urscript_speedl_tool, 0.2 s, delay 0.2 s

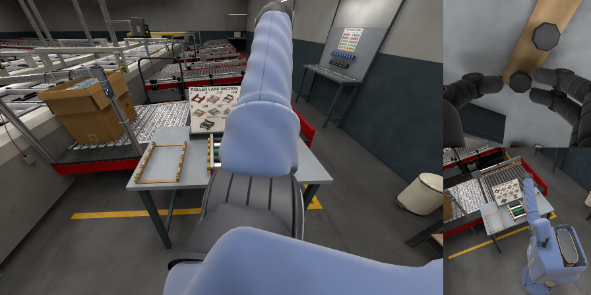R 312 616 991, 0 100 -1, 43 -1 -90, 34, tips 0 -29 158, 15 28 159, -15 28 160. Base. Head -74 37. Camera 654, 0 60 80, 100 0 0

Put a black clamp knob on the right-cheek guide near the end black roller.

speedl(in_tool([-0.002, 0.002, -0.003, 0.00, 0.00, 0.00]), a=5)
rq_move(195)
set_thumb([0.000, 0.000, 0.000])
set_index([0.000, 0.000, 0.000])
set_middle([0.000, 0.000, 0.000])
set_base([0.000, 0.000, 0.00])
set_head([0.00, 0.00])
